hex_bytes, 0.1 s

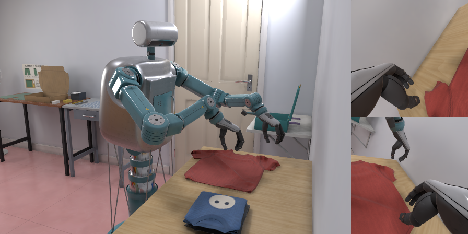R 239 437 1239, 5 100 0, 100 -5 -8, 31, tips 15 24 124, 21 70 126, 4 70 125. L 468 456 1385, 9 99 -9, -70 13 70, 32, tips 15 -23 125, 21 -70 126, 4 -70 125. Base. Camera 580, 0 24 97, 100 0 0

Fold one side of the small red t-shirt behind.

77A84C8097F47FA847AE18008008008008008008008008008127EA8037FC8047B9A9C800800800800800800800800800800800800
